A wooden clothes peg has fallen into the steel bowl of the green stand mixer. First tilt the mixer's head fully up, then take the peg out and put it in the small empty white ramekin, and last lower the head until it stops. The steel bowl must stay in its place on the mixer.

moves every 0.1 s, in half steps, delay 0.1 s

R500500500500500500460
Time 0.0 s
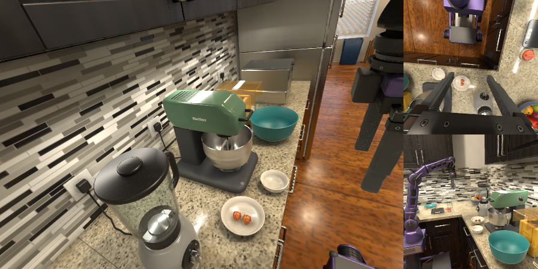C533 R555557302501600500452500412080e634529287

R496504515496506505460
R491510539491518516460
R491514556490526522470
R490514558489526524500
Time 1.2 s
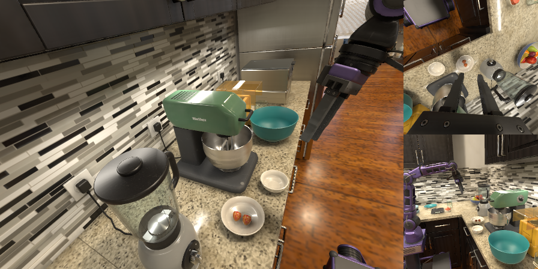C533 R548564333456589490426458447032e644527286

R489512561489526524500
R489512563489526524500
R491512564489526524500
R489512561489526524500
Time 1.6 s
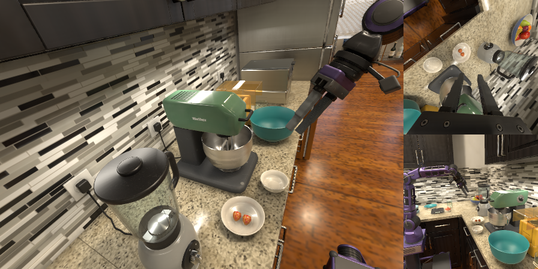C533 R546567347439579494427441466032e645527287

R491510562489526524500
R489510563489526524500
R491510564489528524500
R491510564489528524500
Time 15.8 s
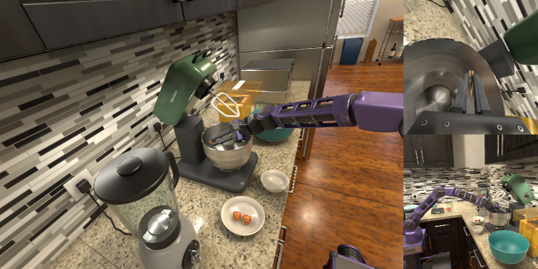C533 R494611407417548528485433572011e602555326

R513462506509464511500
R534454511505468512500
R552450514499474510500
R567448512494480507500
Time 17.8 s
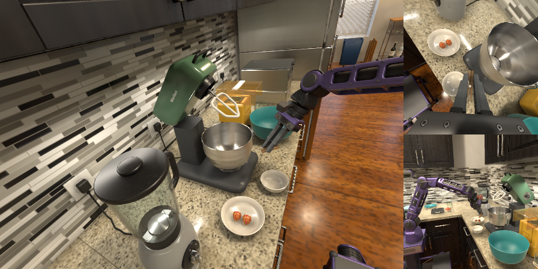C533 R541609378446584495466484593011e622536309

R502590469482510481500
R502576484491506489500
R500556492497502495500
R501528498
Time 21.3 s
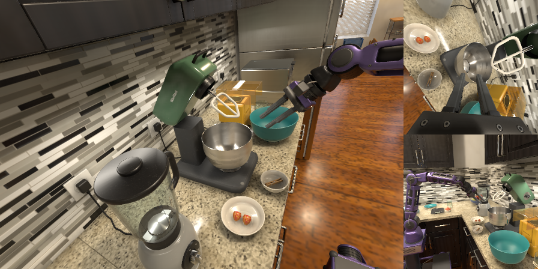C533 R539578383434568531468437571026e636529294

R471404523535492516500
R466404526535492516500
R461404529535492516500
R454404531535492516500
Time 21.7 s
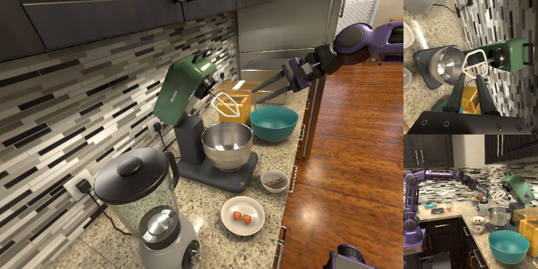C533 R531555389423548543473416547026e636529294

R450402532535492516500
R445402533535492516500
R442404536535492518500
R436418536531492515500
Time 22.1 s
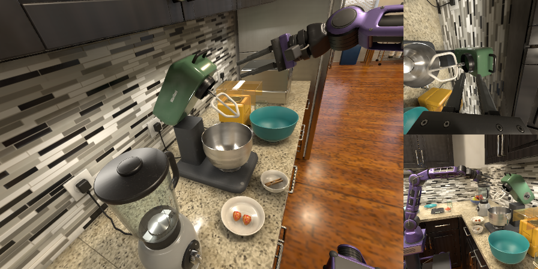C533 R520534396416527548481404522026e629532300

R437436539525494513500
R448466531514498508500
R461492520
R479500509
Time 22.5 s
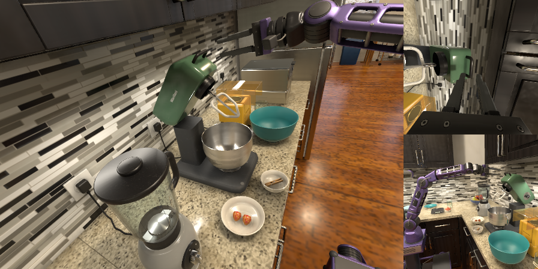C533 R508523403413514548488401507026e619537309

R493502504
hold
hold
R483502510
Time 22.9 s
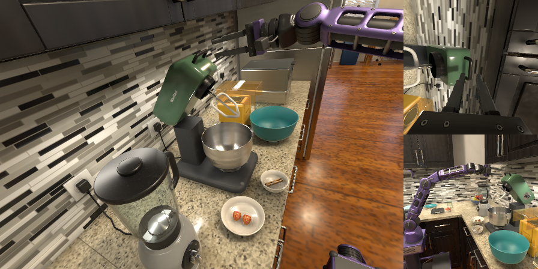C533 R506523404413514548488401507026e618538310

R466504520
R456510525500498500500
R460506524
R468504520
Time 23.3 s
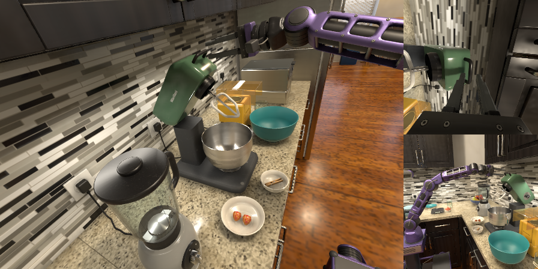C533 R501524407413514548488401507026e612543315

R476504512
R491500504
hold
R500500500
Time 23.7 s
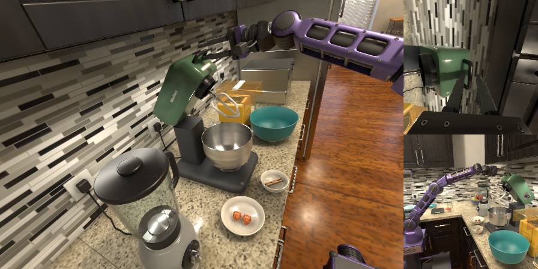C533 R496525410413514547488401507026e606548319

R500500500500500500474
hold
R500500500
hold
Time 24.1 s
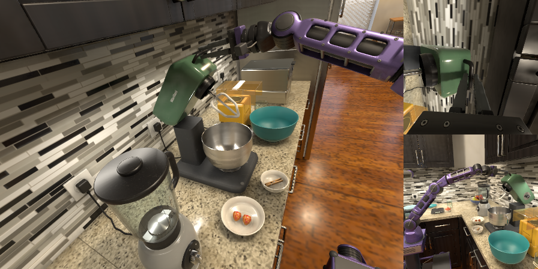C533 R496526410413514547488401507011e606548319

R507500498
R517510490501498498500
R539528480499494498500
R558546468497490495500
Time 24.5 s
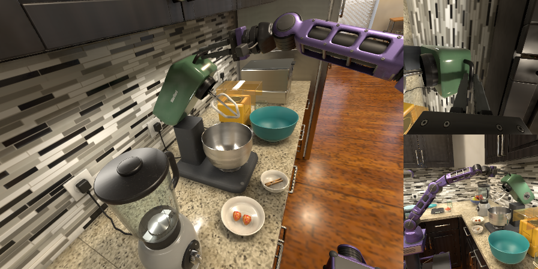C533 R497527409413514546488401508011e612544316

R568562463496488493500
R566570462494488490500
R561578465494490490500
R557582468494490490500
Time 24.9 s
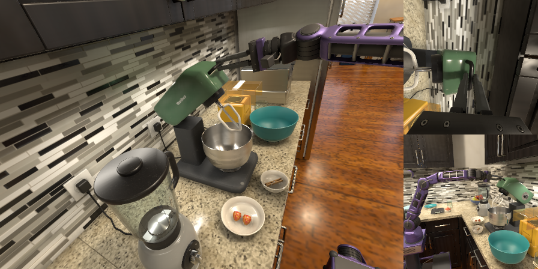C533 R511539402409518538484402509011e627535309

R550588470494490492500
R544590475494492492500
R537594477494492492500
R532596480492492492500
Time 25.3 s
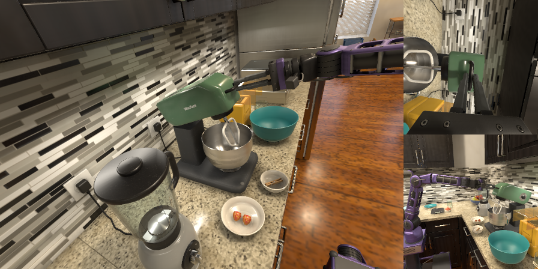C533 R522556395408523532479403511011e634532305

R525592484492494492500
R517582490493496494500
R510564492493498494500
R505546495
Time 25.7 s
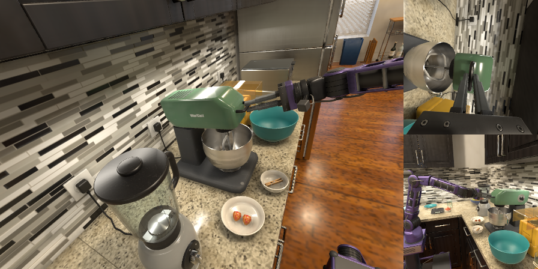C533 R528572392408528528475404513011e636531305

R501526498496498499500
R498514499
R498510499496500499517
R498510499496500499500
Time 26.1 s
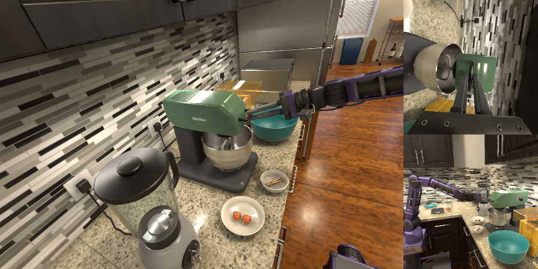C533 R529578392408529527473405514011e635532306

hold
hold
R509494498
R524488494
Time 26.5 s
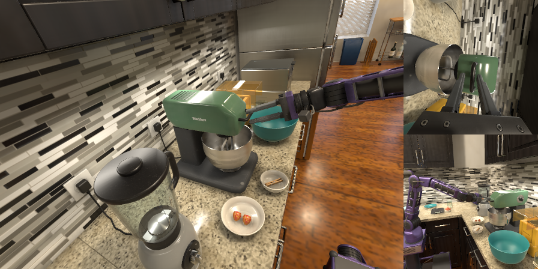C533 R529579391408530526473405515028e635532306

R547478488499500498540
R565468481498500493540
R577462478495500488540
R579462476492500485536
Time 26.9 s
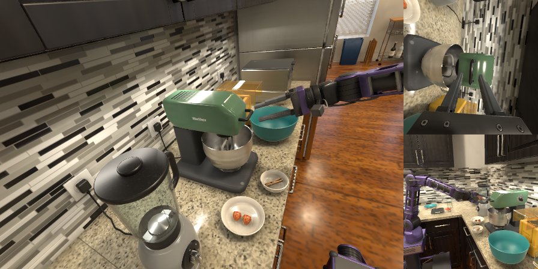C533 R540574388409533526470406516052e642529297

R570470480491500487500
R550476485494500490500
R529486491
R513494497499500498500
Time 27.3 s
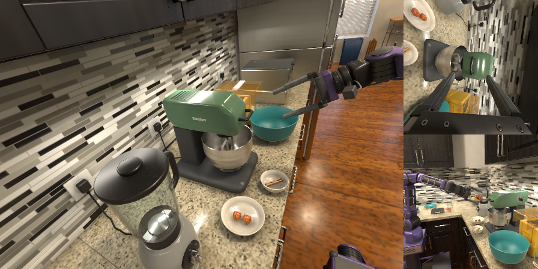C533 R553568384413542524462410521080e647527290

hold
hold
hold
hold
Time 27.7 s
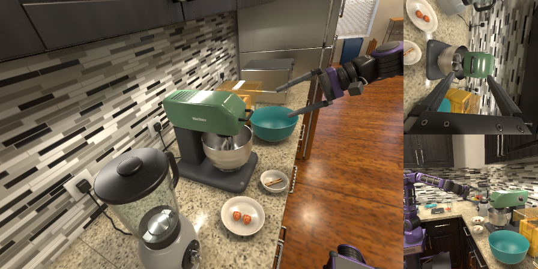C533 R554567384413543524462410521080e647527290

hold
hold
hold
hold
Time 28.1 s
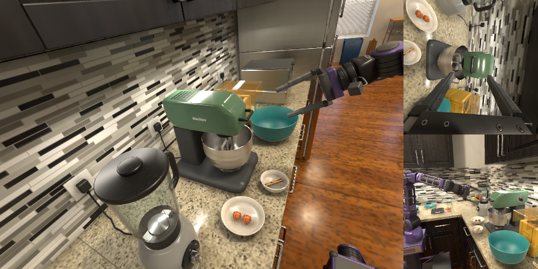C533 R554567384413543524462410521080e647527290

hold
hold
hold
hold
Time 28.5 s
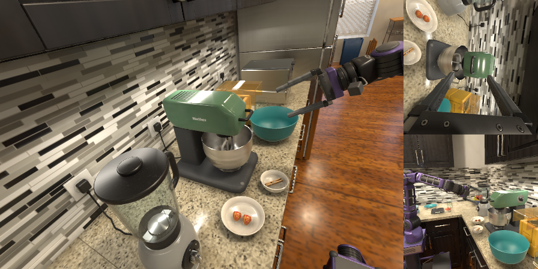C533 R554567384413543524462410521080e647527290

hold
hold
hold
hold
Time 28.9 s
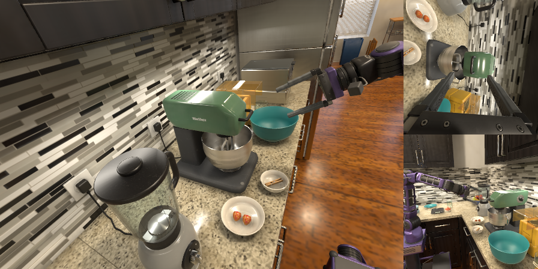C533 R554567384413543524462410521080e647527290

hold
hold
hold
hold
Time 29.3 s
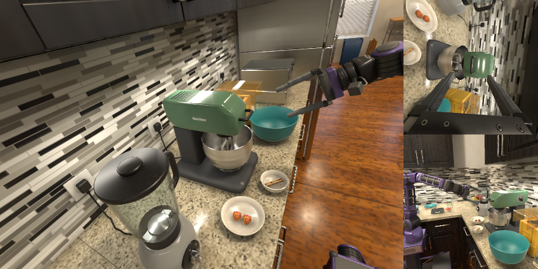C533 R554567384413543524462410521080e647527290

done
